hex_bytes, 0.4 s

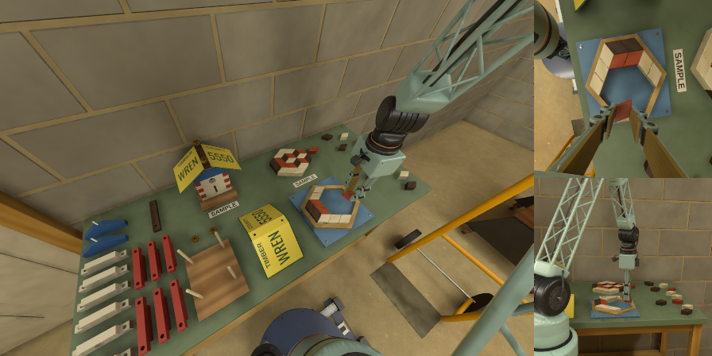R 341 580 409, 2 100 1, -20 0 98, 33. Base. Camera 671, 0 77 64, 100 0 0

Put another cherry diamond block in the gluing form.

ADB7358268047F8A52DB2800800800
